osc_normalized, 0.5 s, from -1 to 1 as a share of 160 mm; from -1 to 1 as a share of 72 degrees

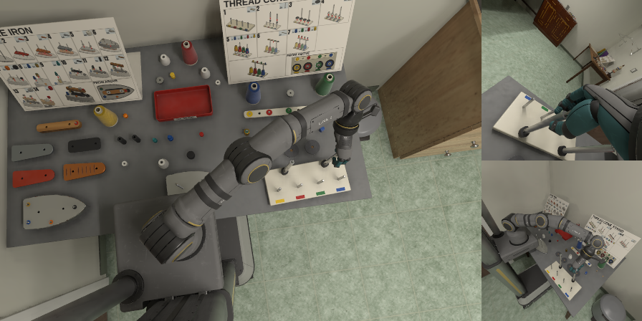R 218 -490 173, 0 0 -100, -98 19 0, 13, tips 12 25 104, 18 50 104, 3 51 104. Base. Camera 60 -174 1095, 19 -3 -98, -15 -99 0

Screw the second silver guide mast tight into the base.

[0.003, -0.003, 0.000, 0.000, -0.001, 0.320, 0.58, 0.000, 0.000, 0.000, 0.000, 0.020, 0.005, 0.000, 0.018, 0.007, 0.000, 0.000, 0.000]
